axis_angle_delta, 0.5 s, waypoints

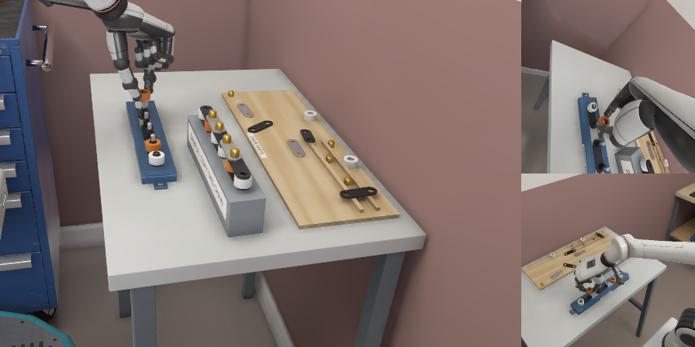R 478 176 938, 12 -10 -99, 64 77 0, 11, tips 21 43 176, 22 87 178, 9 63 89, -14 60 80, -31 59 72. Base. Camera 373 -928 1392, 28 81 -51, 96 -28 8

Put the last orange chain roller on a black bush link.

position: 0.0 0.0 -0.4; rotation: -0.69 0.72 -0.02 2.6; gripper: 0.0; thumb: 0.1 0.9 -0.2; index: 0.1 -0.9 -0.2; middle: 0.0 -0.1 0.1; ring: 0.0 0.0 0.0; little: 0.1 0.0 0.0
base: 0.0 0.0 0.0
